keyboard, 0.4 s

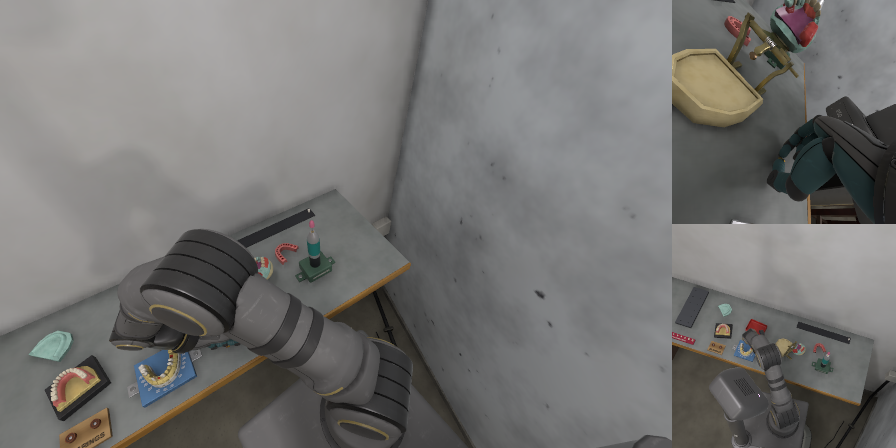R -239 683 258, 1 100 0, 96 -1 27, 1, tips 15 27 90, 16 45 92, 5 36 56. Base. Head -39 48. Camera 688, 0 74 68, 100 0 0

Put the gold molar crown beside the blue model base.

> f1 x1
